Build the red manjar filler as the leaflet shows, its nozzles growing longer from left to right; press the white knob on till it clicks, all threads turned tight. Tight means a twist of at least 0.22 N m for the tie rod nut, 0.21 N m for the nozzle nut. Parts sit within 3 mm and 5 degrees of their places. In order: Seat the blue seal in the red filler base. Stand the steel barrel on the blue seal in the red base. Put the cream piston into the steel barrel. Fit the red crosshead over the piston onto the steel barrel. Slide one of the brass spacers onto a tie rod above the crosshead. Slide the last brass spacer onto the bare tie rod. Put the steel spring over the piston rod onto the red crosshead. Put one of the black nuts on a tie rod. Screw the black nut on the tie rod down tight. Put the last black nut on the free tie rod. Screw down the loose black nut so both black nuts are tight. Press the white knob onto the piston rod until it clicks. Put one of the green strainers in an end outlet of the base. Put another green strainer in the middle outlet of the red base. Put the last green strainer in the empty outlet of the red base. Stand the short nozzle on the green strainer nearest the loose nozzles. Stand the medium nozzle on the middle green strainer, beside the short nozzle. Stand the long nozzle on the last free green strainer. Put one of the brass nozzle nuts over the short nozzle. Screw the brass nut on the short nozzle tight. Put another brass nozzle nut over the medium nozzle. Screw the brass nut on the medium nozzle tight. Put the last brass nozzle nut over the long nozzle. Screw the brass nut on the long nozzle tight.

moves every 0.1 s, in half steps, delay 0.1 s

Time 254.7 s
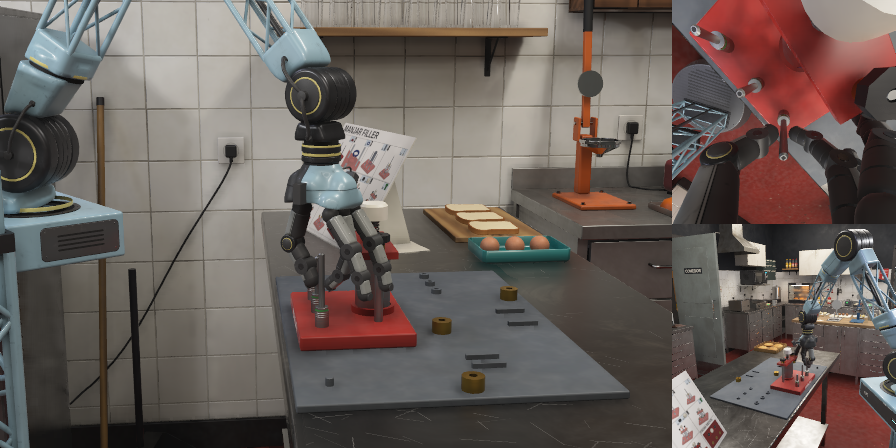C511 R496586578500600500583500444016t500479676i530599674m500518678r470599674e428433619

Rt500488500i500516489m500512500r500516489
Ri500514489r500514489
Ri500511491r500511491
hold
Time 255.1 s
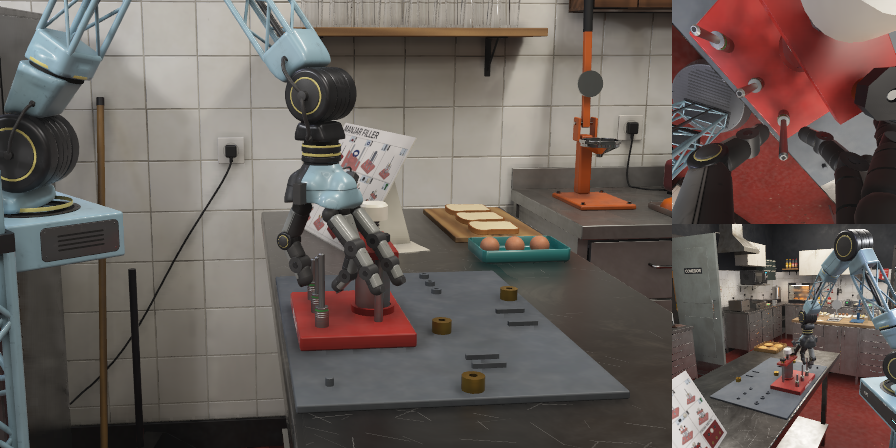C511 R496586578500600500583500444040t500467676i530619661m500531678r470619661e428433619

Ri500504497r500504497
hold
R500496500
R500484500
R500468500
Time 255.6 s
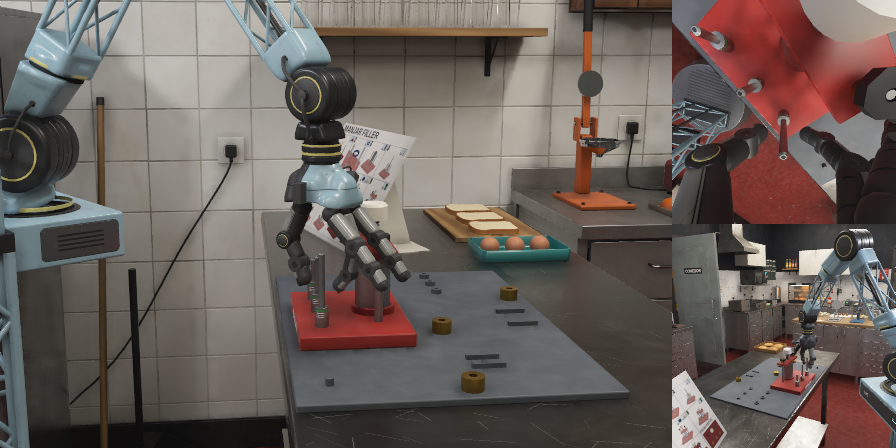C511 R497585578500600500583500444043t500466676i530625657m500532678r470625657e428433619

R501442502
R503416501500502500500
R514400504500510500500
R528398507500522500500
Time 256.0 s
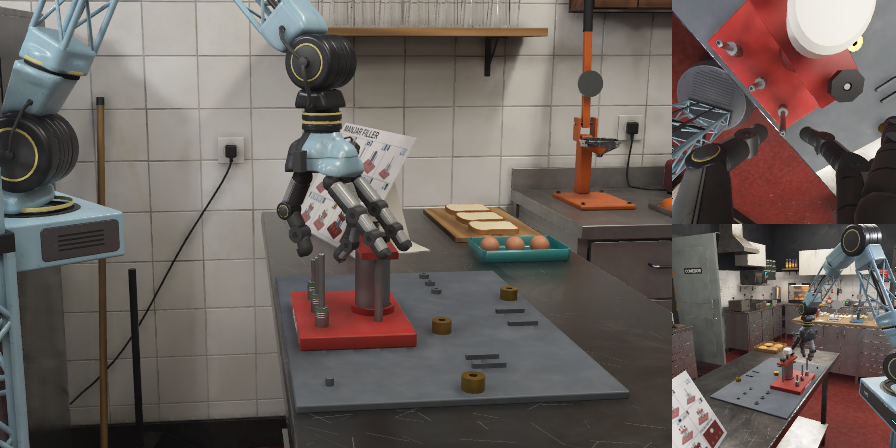C511 R497571578500600500582500443043t500466676i530625657m500532678r470625657e420429622

R555412513500540500500
R574430517501556502500
R587452519501564502500
R589466520500564500500
